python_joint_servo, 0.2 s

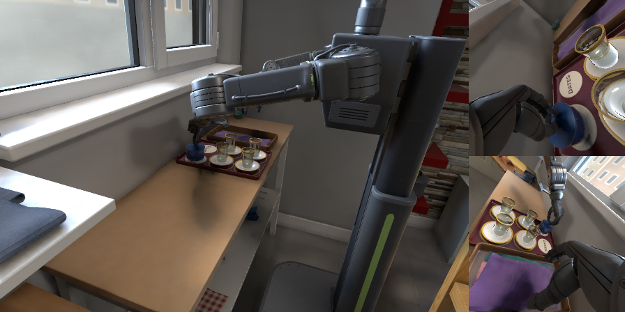R joints 75 85 -92 110 108 -44 -43, 436 -332 151, 0 0 -100, 57 82 0, 70, tips 13 -2 105, 20 80 106, 6 81 105, -8 34 55, -18 33 50. L joints 77 17 -104 83 45 -37 28, 573 -51 84, 27 9 -96, -52 85 -6, 14, tips 13 -25 104, 20 -50 105, 6 -53 105, -9 -36 47, -18 -35 43. Torso joints 745. Base. Camera 107 874 514, 28 -86 -43, -94 -34 5
right.servo_j([1.310, 1.484, -1.606, 1.917, 1.883, -0.765, -0.745])
right.gripper.move(0.070)
right.move_thumb(0.013, -0.002, 0.105)
right.move_index(0.020, 0.080, 0.106)
right.move_middle(0.006, 0.081, 0.105)
right.move_ring(-0.008, 0.034, 0.055)
right.move_little(-0.018, 0.033, 0.050)
left.servo_j([1.350, 0.292, -1.822, 1.454, 0.782, -0.642, 0.487])
left.gripper.move(0.014)
left.move_thumb(0.013, -0.025, 0.104)
left.move_index(0.020, -0.050, 0.105)
left.move_middle(0.006, -0.053, 0.105)
left.move_ring(-0.009, -0.036, 0.047)
left.move_little(-0.018, -0.035, 0.043)
torso.move(0.745)
base.move(0.000, 0.000, 0.000)

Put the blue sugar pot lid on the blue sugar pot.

right.move_middle(0.006, 0.080, 0.105)
left.gripper.move(0.015)
left.move_thumb(0.013, -0.024, 0.104)
left.move_index(0.020, -0.051, 0.105)
left.move_middle(0.006, -0.054, 0.105)
left.move_ring(-0.009, -0.035, 0.047)
